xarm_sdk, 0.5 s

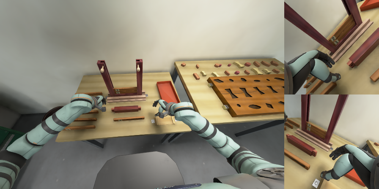R 400 -125 838, 1 39 -92, 100 -3 0, 49, tips 13 8 104, 18 70 106, 3 70 106. L 468 192 821, -3 -2 -100, -100 7 3, 30, tips 13 -18 105, 18 -61 105, 4 -60 105. Base. Camera 146 -9 1344, 60 -8 -80, -11 -99 2
right.set_servo_cartesian([400.3, -124.9, 837.7, 179.9, -22.9, 88.5])
right.set_gripper_position(520)
right.move_thumb(13.0, 8.3, 104.5)
right.move_index(18.0, 70.0, 105.6)
right.move_middle(3.4, 70.5, 105.6)
left.set_servo_cartesian([467.8, 191.6, 821.5, 178.3, -1.3, -94.0])
left.set_gripper_position(319)
left.move_thumb(12.9, -17.7, 104.9)
left.move_index(18.3, -60.6, 104.8)
left.move_middle(3.5, -60.4, 105.4)
base.move(0.0, 0.0, 0.0)

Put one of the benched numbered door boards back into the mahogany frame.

right.set_servo_cartesian([400.3, -124.7, 837.8, 179.8, -22.9, 88.5])
right.set_gripper_position(519)
right.move_thumb(13.1, 8.2, 104.4)
right.move_index(18.0, 70.4, 105.7)
right.move_middle(3.4, 70.3, 105.7)
left.set_servo_cartesian([409.8, 298.4, 791.9, 178.1, -0.6, -93.5])
left.set_gripper_position(325)
left.move_thumb(13.0, -17.5, 104.9)
left.move_index(18.3, -60.8, 104.9)
left.move_middle(3.5, -60.3, 104.9)
